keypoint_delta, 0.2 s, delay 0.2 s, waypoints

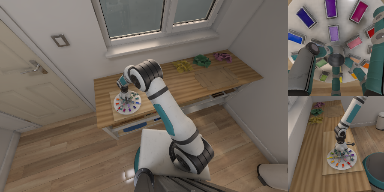R -158 835 489, 0 100 0, -75 0 66, 34, tips 0 -25 147, 103 -33 138, 15 21 147, -15 20 146, -107 -35 134. Camera 886, 0 84 54, 100 0 0

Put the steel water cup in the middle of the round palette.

R500500500504500497497500503t500498500i500500500m501501500r499501500l499500500
